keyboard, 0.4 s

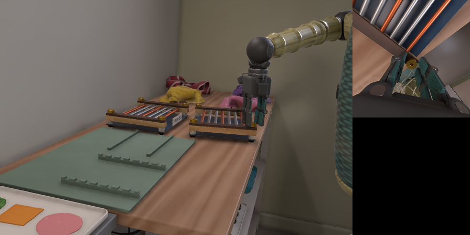R 273 287 1160, 0 100 0, 97 0 26, 32. Base. Camera 366, 1 24 97, 100 -5 0

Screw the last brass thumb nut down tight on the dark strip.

> f1 q44
